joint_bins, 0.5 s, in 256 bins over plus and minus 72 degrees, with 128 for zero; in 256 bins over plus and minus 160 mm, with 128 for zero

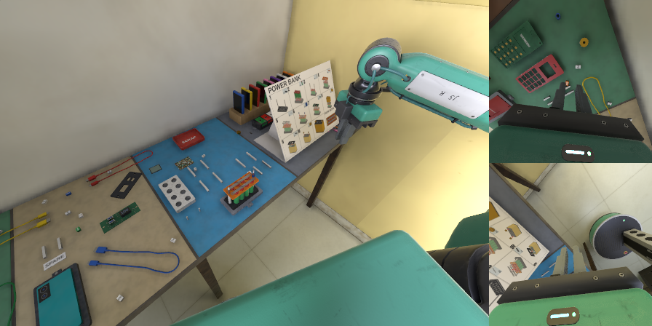R joints 103 83 -88 120 -81 102 -44, 438 -436 213, 0 0 -100, -99 14 0, 11. L joints 98 86 -103 77 -88 85 -119, 483 723 91, 0 -1 -100, 94 -34 1, 20. Torso joints 590. Base. Camera 129 -26 559, 65 -23 -73, -33 -94 0

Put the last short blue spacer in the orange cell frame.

128 128 128 128 127 127 128 26 125 123 127 105 132 125 119 46 131 128 128 128
